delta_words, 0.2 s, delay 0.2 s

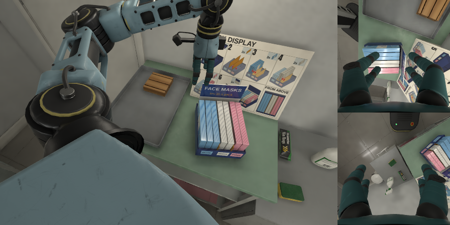R 406 233 39, 0 100 0, -62 0 78, 112, tips 19 -66 131, 19 66 131, -19 66 131, -19 -66 131. L 103 360 413, 2 100 1, 10 -1 99, 59, tips 19 38 131, 19 -38 131, -19 -38 131, -19 38 131. Base. Head 51 54. Camera 639, 0 81 58, 100 0 0

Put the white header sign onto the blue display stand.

R right 1 tipaway 0i500500500m500500500 L left 7 up 1 near 3 tipnear 1 tipleft 1 open 1t500499500i500499500m500500500r500500500 B500500500
